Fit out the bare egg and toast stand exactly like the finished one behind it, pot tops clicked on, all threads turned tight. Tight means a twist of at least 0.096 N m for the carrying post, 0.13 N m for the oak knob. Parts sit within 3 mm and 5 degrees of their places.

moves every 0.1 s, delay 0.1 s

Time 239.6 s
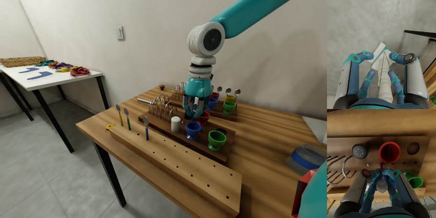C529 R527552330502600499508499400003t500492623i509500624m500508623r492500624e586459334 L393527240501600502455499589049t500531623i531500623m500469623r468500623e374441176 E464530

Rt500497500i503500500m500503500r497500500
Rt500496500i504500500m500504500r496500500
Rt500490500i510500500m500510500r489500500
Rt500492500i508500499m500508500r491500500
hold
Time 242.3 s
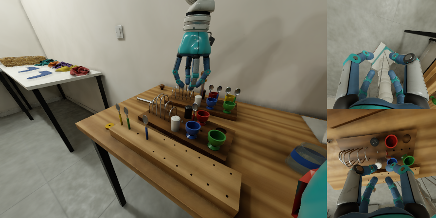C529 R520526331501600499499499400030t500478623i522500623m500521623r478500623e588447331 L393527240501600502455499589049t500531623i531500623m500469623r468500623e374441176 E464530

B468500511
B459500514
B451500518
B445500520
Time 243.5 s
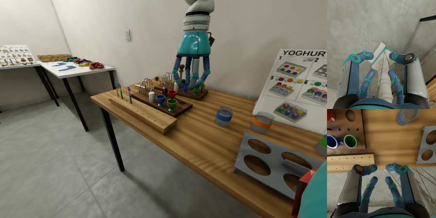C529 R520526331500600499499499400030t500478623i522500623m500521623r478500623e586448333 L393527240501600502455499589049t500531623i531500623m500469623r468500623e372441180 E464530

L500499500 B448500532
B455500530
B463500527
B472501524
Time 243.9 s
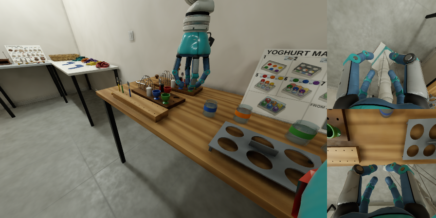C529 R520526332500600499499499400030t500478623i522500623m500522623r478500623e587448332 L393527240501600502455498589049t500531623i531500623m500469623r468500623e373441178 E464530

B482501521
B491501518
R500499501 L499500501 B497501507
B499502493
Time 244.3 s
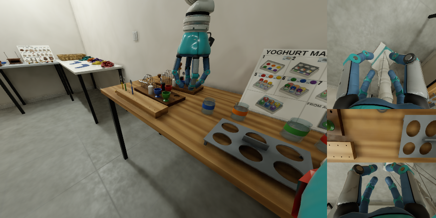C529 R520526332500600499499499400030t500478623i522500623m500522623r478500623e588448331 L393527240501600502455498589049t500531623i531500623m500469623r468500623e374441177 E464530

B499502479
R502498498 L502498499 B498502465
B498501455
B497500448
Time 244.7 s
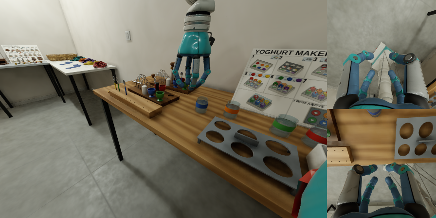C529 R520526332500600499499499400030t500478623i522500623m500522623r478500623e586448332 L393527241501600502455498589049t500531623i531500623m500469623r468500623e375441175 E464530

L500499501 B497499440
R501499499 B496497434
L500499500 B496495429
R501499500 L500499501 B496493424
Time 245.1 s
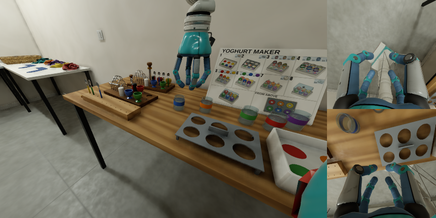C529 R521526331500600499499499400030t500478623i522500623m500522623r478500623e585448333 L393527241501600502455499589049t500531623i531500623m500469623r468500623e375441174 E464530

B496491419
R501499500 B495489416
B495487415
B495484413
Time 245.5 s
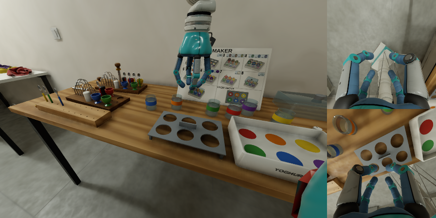C529 R521526332500600499499499400030t500478623i522500623m500522623r478500623e585448333 L393527241501600502455499589049t500531623i531500623m500469623r468500623e375441174 E464530

B496482412
L501499501 B497480416
B498478423
B498476434
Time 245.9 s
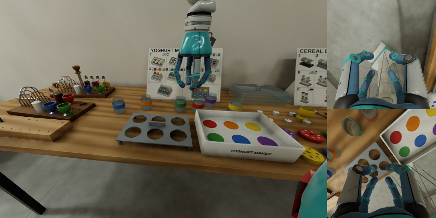C529 R521526332500600499499499400030t500478623i522500623m500522623r478500623e585448333 L393527241501600502455499589049t500531623i531500623m500469623r468500623e376441173 E464530

L500499499 B498474445
B498472453
R499499500 B498470461
B497468472
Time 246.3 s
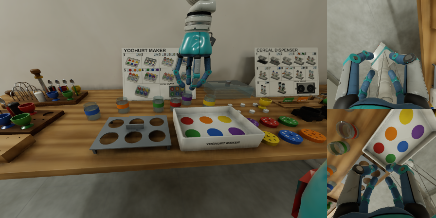C529 R521526332500600499499499400030t500478623i522500623m500522623r478500623e587448332 L393527241501600502455499589049t500531623i531500623m500469623r468500623e375441175 E464530

L500499499 B498467482
B498466486
hold
R499499500 L499499499
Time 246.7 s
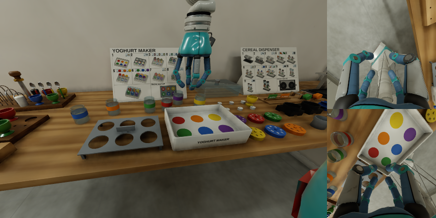C529 R521526332500600499499499400030t500478623i522500623m500522623r478500623e588448330 L393527241501600502455499589049t500531623i531500623m500469623r468500623e374441177 E464530

hold
hold
hold
hold
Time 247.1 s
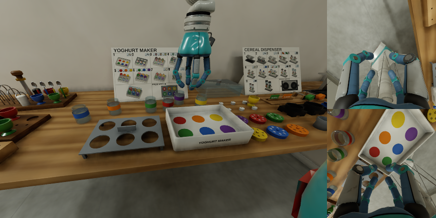C529 R520526332500600499499499400030t500478623i522500623m500522623r478500623e588448330 L393527240501600502455499589049t500531623i531500623m500469623r468500623e374441176 E464530

hold
B500500500
E511500
E537500
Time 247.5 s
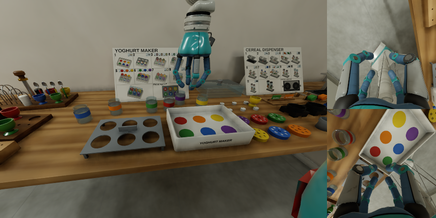C529 R520526332500600499499499400030t500478623i522500623m500522623r478500623e588448330 L393527241501600502455499589049t500531623i531500623m500469623r468500623e374441177 E464530

R503498498 L501498500 E571500
R504498497 L502498500 E602500
E622500
L500499500 E627500
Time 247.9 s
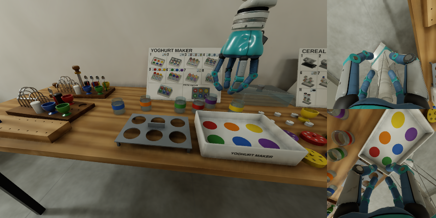C529 R552526320500600499469499405030t500478623i522500623m500522623r478500623e615448298 L403527273502600502484498599049t500531623i531500623m500469623r468500623e365441217 E482530

R499499500 E616500
L500498497 E589500
E553500
R499498501 L498499499
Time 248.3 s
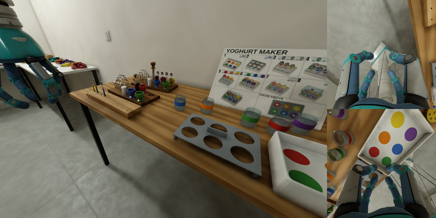C529 R588526286500600499429499430030t500478623i522500623m500522623r478500623e635448237 L434526311502600501531499595049t500531623i531500623m500469623r468500623e375441279 E509530

hold
hold
R500499499
hold
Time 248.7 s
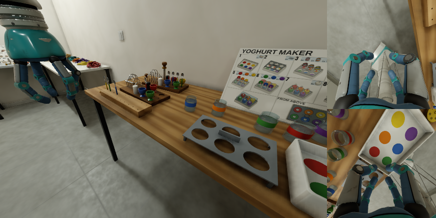C529 R591526281500600499425499433030t500478623i522500623m500522623r478500623e635448231 L438527315503600501536499593049t500531623i531500623m500469623r468500623e378441285 E512530

hold
E498500
E483500
E457500
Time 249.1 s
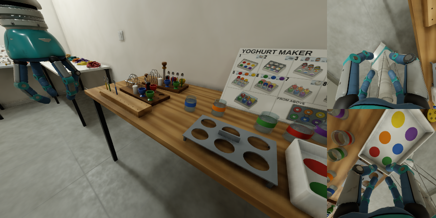C529 R591526282500600499426499433030t500478623i522500623m500522623r478500623e635448231 L437527314502600501536499593049t500531623i531500623m500469623r468500623e377441285 E512530

E423500
E392500
E368500
E354500
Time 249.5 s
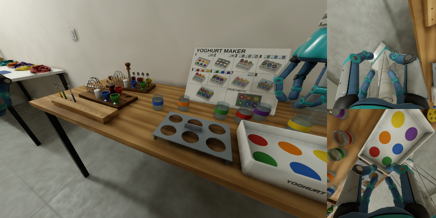C529 R567526309500600499452499412030t500478623i522500623m500522623r478500623e626448276 L412527289502600501503499600049t500531623i531500623m500469623r468500623e365441241 E492530

E351500
E360500
E379500
E407500
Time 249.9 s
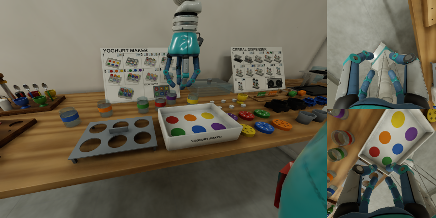C529 R506526334501600499513499401030t500478623i522500623m500522623r478500623e573448341 L392527226501600502443499582049t500531623i531500623m500469623r468500623e382441160 E456530

E442500
hold
hold
hold
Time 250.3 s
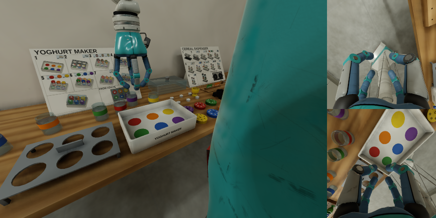C529 R479526332501600499538499407030t500478623i522500623m500522623r478500623e541448357 L396527199500600503424499565049t500531623i531500623m500469623r468500623e403441132 E441530

hold
hold
hold
R505500504500502500500t500498500i502500500m500502500r498500500
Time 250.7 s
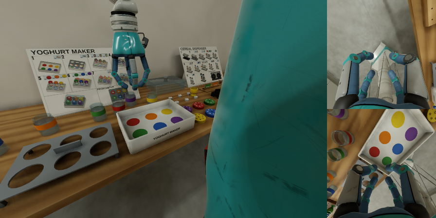C529 R478526332501600499538499408030t500478623i522500623m500522623r478500623e541448357 L396527198500600503424499565049t500531623i531500623m500469623r468500623e404441132 E441530

R510501510500505500500t500490500i510500500m500511500r489500500
R517502519500510500500t500484500i516500500m500516500r484500500
R524504527500515500500
R530506534500518500500
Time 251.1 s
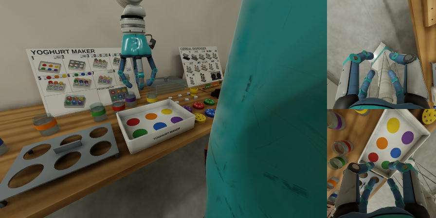C529 R483527338501600499528499404051t500467623i532500623m500532623r468500624e546448357 L396527198500600503424499565049t500531623i531500623m500469623r468500623e404441132 E441530

R533507538501520500500
R535507540501521500500
R535507539500521500500
R534507539500521500500
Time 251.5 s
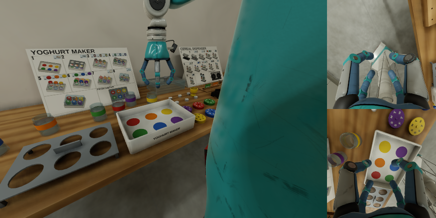C529 R498531354500600500498500400062t500462623i538500623m500538623r462500624e562450355 L396527198500600503424499565049t500531623i531500623m500469623r468500623e404441132 E441530

R534507539500521500500
R534507540500521500500
R535507540501521500500
R534507539501520500500
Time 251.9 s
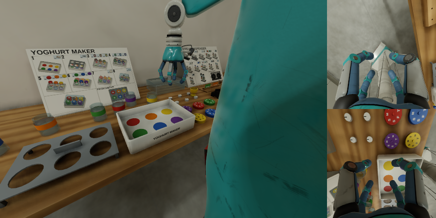C529 R513534371500600499467499406062t500462623i538500623m500538623r462500624e573450351 L396527198500600503424499565049t500531623i531500623m500469623r468500623e404441132 E441530

R534507539500520500500
R534507539500521500500
R534507539501521500500
R534508539501521500500
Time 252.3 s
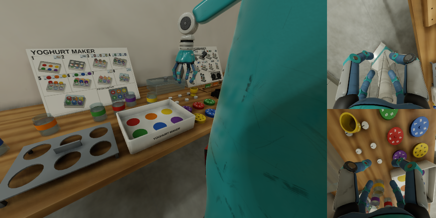C529 R528538388500600499439499421062t500462623i538500623m500538623r462500624e578451349 L396527198500600503424499565049t500531623i531500623m500469623r468500623e404441132 E441530

R534509539500521500500
R533512539500521500500
R531515536500520500500e483508510
R526517529500517500500
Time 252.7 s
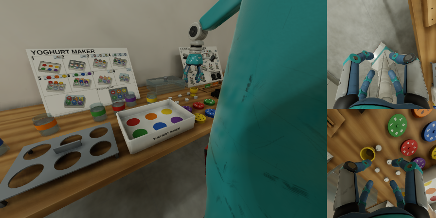C529 R544544407500600499415499447062t500462623i538500623m500538623r462500624e573454352 L396527198500600503424499565049t500531623i531500623m500469623r468500623e404441132 E441530

R517517522501513500500
R511517510501508499500
R504513503
R501506500500501500500
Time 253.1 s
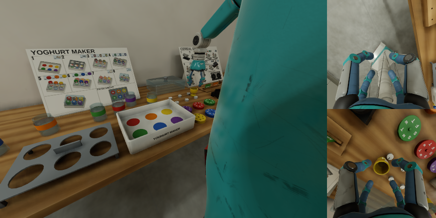C529 R549551412500600500409500458062t500462623i538500623m500538623r462500624e569458355 L396527198500600503424499565049t500531623i531500623m500469623r468500623e404441132 E441530

R500501499
hold
hold
hold
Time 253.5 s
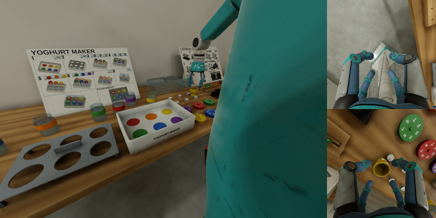C529 R549552412500600500409500459062t500462623i538500623m500538623r462500624e568459355 L396527198500600503424499565049t500531623i531500623m500469623r468500623e404441132 E441530

R499502499
R498506499
R498512499
R499515500t500504500i496500500m500496500r504500500
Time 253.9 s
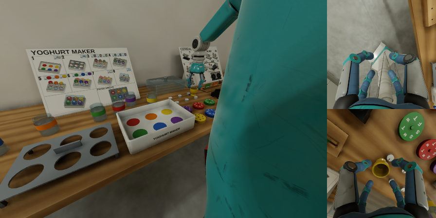C529 R549554412500600500409500459062t500462623i538500623m500538623r462500624e567460355 L396527198500600503424499565049t500531623i531500623m500469623r468500623e404441132 E441530

R500513500t500505499i494500499m500494499r507500499
R500508500t500503500i497500500m500497500r504500500
R500504499t500505499i493500498m500493498r508500498
Rt500500501i500500501m500500501r499500500
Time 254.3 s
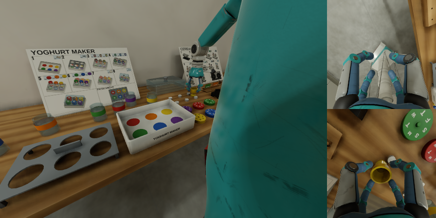C529 R548559412500600500409500459054t500466623i534500623m500534623r467500623e565463357 L396527198500600503424499565049t500531623i531500623m500469623r468500623e404441132 E441530

Rm500501500
Rt500503501i498500501m500498501r503500501
Rt500506500i490500500m500495500r507500500
Rt500506499i494500499m500490500r510500500
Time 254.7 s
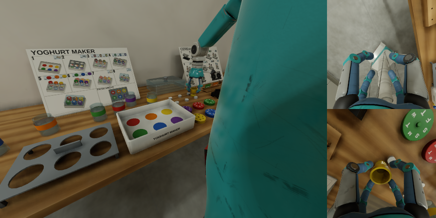C529 R548560412500600500409500459050t500468624i532500624m500532623r469500623e565463357 L396527198500600503424499565049t500531623i531500623m500469623r468500623e404441132 E441530

Rt500506500i494500500m500495500r505500500
Rt500501500i499500500m500495500r499500500
Rt500505499i493500498m500495498r506500498
Rt500511495i484500493m500486494r516500493
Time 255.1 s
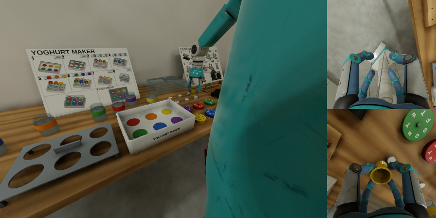C529 R548559412500600500409500459042t500472624i527500624m500527624r472500624e565463357 L396527198500600503424499565049t500531623i531500623m500469623r468500623e404441132 E441530

Rt500513494i482500492m500484493r519500492
Rt500512495i483500493r518500493
Rt500512495i482500493m500484493r518500493
Rt500514495i480500492m500482492r520500492
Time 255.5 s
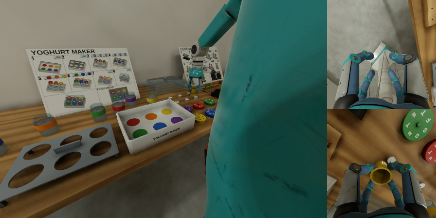C529 R548560412500600500409500459039t500473623i526500623m500525623r474500623e565463357 L396527198500600503424499565049t500531623i531500623m500469623r468500623e404441132 E441530

Rt500515494i478500490m500480491r522500490
Rt500516493i477500489m500479490r523500489
R500497500
R500492500i477500490
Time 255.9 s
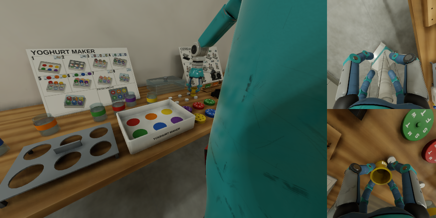C529 R548560412500600500409500459038t500474623i525500623m500525622r474500623e565463357 L396527198500600503424499565049t500531623i531500623m500469623r468500623e404441132 E441530

R500486500
R499479497501497500500
R496472494501494500500
R491464488500491500500
